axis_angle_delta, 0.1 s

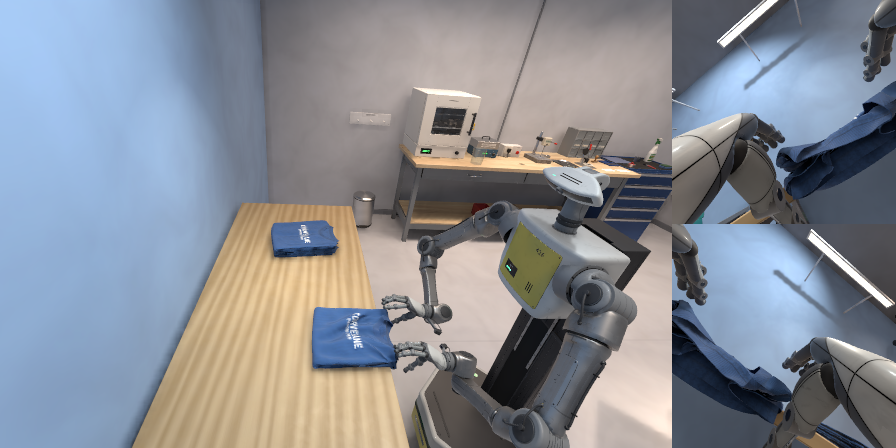R 517 -108 16, 90 0 -43, 43 0 90, 104, tips 9 -10 133, 25 108 136, 7 113 135, -12 113 132. L 516 100 16, 91 1 -42, -42 0 -91, 104, tips 9 10 133, 25 -112 135, 6 -113 135, -12 -113 131. Base. Camera 866 780 963, -9 -86 -50, -100 6 7

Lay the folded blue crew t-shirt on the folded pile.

right position: 1.2 0.0 -0.1; rotation: -0.10 0.99 0.11 0.1; thumb: 0.0 0.0 0.0; index: 0.0 0.4 -0.1; middle: 0.0 0.1 0.0; ring: 0.0 0.0 0.0
left position: 1.2 0.0 -0.1; rotation: -0.59 0.65 -0.48 0.1; thumb: 0.0 0.0 0.0; index: 0.0 0.0 0.0; middle: 0.0 0.0 0.0; ring: 0.0 0.1 0.0
base: 0.0 0.0 0.0
